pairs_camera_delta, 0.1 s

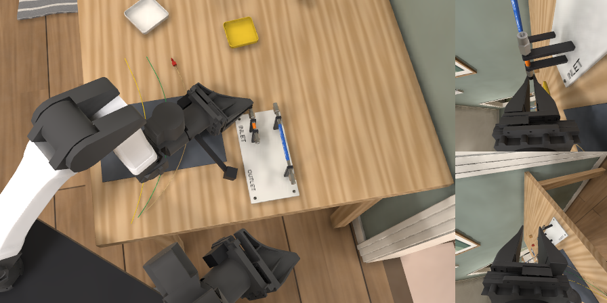R 96 177 723, 65 -45 61, -48 37 79, 30. L 41 -97 935, 73 -60 33, -13 35 93, 8. Camera 912, -1 -33 -94

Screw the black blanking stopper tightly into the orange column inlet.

R: position x=+0 y=+0 z=+0 rotation rx=+0.0 ry=+0.1 rz=+0.1 grip=-1 | L: position x=+0 y=+0 z=+0 rotation rx=+0.2 ry=+1.5 rz=-0.7 grip=-5
